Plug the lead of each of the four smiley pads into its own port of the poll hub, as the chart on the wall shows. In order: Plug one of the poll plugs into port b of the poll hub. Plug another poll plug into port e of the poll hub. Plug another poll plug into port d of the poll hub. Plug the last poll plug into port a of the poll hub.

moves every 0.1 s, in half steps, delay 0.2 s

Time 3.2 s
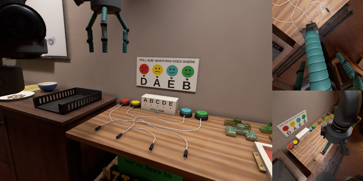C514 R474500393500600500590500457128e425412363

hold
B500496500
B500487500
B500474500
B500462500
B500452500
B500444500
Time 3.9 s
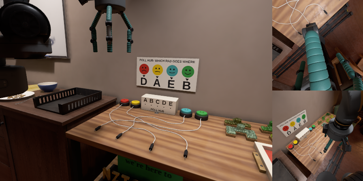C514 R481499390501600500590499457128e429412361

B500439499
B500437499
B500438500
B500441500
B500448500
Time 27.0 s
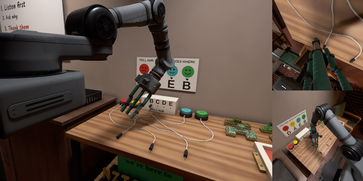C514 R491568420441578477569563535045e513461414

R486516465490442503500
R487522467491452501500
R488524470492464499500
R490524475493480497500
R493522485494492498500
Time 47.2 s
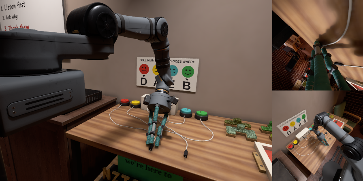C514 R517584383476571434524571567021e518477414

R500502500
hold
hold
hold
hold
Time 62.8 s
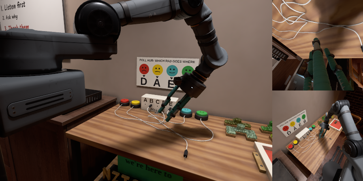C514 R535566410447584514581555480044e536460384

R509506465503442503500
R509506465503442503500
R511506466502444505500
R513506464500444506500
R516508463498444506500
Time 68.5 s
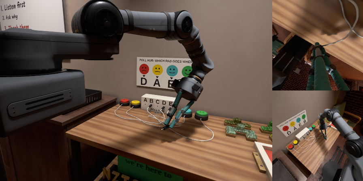C514 R533568394445576465562565544014e534475394

R477496545499558497500
R479496545499558497500
R479496545496558499500
R479498543496558500500
R481500544496556500500
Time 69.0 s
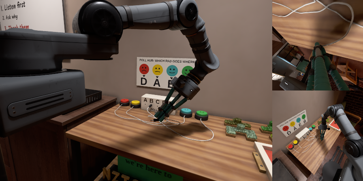C514 R526567406437578494577563508014e536467390

R484498543496556500500
R484498543495556502500
R484500543494556504500
R484500543496558505500
R486500544496556505500
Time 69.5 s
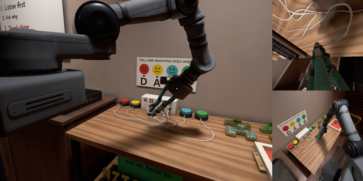C514 R521567419443578526567562460014e534458387

R486500544498556506500
R486502548497556507500
R488502549499558508500
R488502549499556508500
R489504547501554509500e479500522
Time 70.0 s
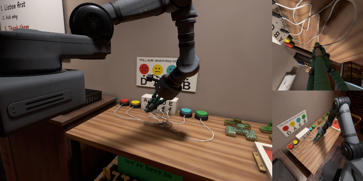C514 R517567430458577548537563431014e529454388

R488504549502554511500e477508528
R492504550504554512500
R490508556505554510500
R488510560507552509500
R490512565509550510500
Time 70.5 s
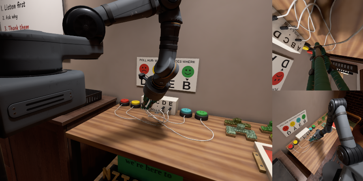C514 R513568444482574565486564424014e521454395

R492516567509546510500
R492520566510534508500
R495520558509522505500
R500518540506512502500
R503516525
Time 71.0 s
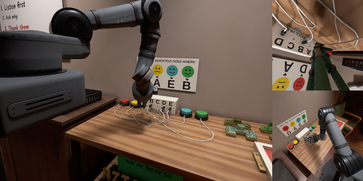C514 R510572460504569572453565441014e508463410

R502508511502500501500
hold
hold
hold
hold
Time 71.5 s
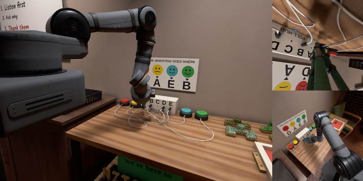C514 R510576467508566574447566447014e505468414

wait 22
R499500502
R500500504
R503500508498502499500
R505500508
R503498510
R503498510500502500500
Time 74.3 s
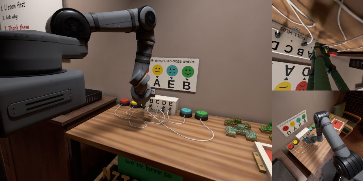C514 R510576468509567574447566447014e505467415

R505500508
R505500508
R505500508
R505500510
R503500510
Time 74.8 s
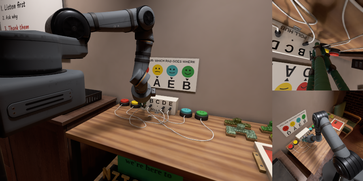C514 R511576470510567574447566447014e504467416

R503500510
R506500513
R507500515
R509498516500498500500
R509496516
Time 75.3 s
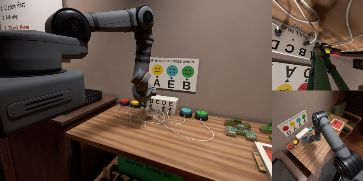C514 R512576472510567573446566447014e503467417

R509496521501500498500
R510496523503502499500
R514496526
R511498521
R512496524
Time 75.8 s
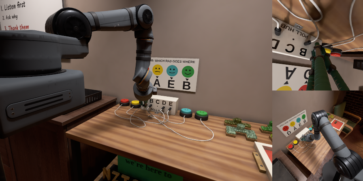C514 R513576474508569572446564445014e502466418

R511496521
R509498516
R506498513
R503500508506502496500
R500500504
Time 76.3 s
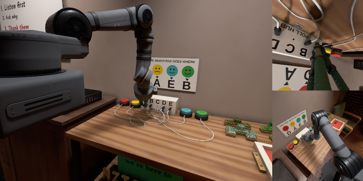C514 R514576474508570571446563444014e503465418

R500500500505502498500
R499500497
R497500497
hold
hold
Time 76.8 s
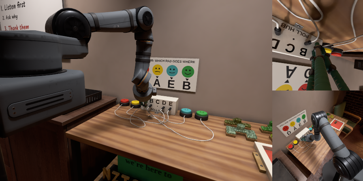C514 R513576474510567574447566447014e503467418

hold
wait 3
R497500497499500502510
hold
R499500497500498500500
hold
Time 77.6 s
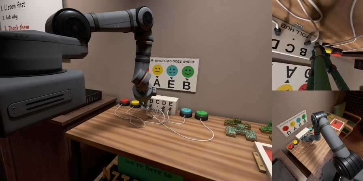C514 R513576474510567574446566447019e503467418

R501500498
R500496494
R498488489
R497478480
R494466470
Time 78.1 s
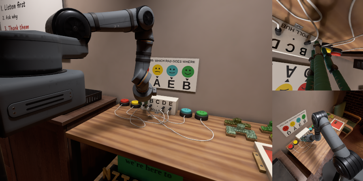C514 R513575473510567574447566447024e503467417

R494450464
R495440462500500500533
R496434464
R496434471
R497444480
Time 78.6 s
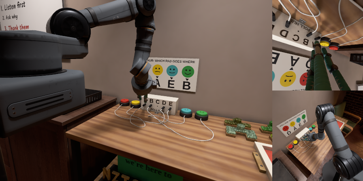C514 R512563464510567574447566447026e503456411

R498456489
R500470496
R501482498
hold
hold
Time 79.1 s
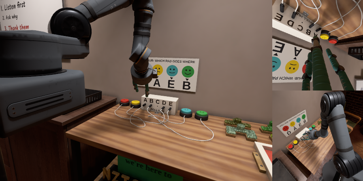C514 R511550460510567574447566447057e500442404

hold
hold
hold
hold
hold
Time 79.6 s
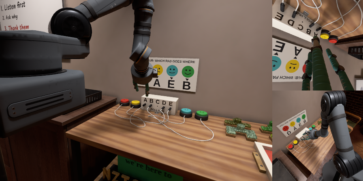C514 R511550460510567574447566447057e500441403

hold
hold
hold
hold
hold
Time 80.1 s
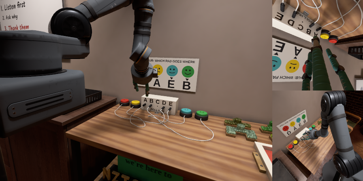C514 R511550460510567574447566447057e500441403

done
